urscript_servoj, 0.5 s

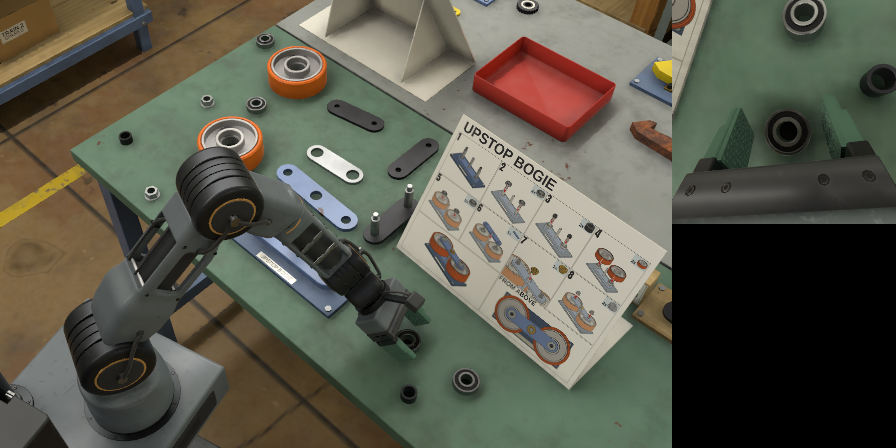R joints 35 34 119 -99 34 -39, 392 -358 32, 6 -71 -70, -100 -9 0, 69. Torso joints 505. Base. Camera -301 -586 1229, 55 30 -78, 48 -88 0
servoj([0.6098, 0.5993, 2.0723, -1.7307, 0.5884, -0.6833])
rq_move(68)
set_torso([0.505])
set_base([0.000, 0.000, 0.0000])

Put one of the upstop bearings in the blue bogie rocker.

servoj([0.6115, 0.6152, 2.0656, -1.7352, 0.5846, -0.6778])
rq_move(165)
